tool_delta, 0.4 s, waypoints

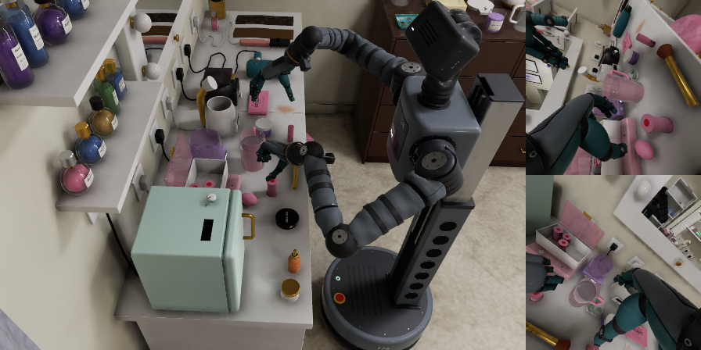R 31 783 1070, 0 100 0, -100 0 5, 96, tips 15 -12 123, 21 106 124, 4 106 125, -13 107 122, -28 104 102. L 10 925 904, -52 85 -3, 29 15 -95, 58, tips 15 -10 125, 24 -83 126, 7 -83 125, -10 -40 66, -21 -39 59. Camera 1052, 0 73 69, 100 0 0

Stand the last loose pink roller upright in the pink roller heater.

R500500500500500500500 L532504508502499498501t500500500i500500500m500500500r500500500l500500500
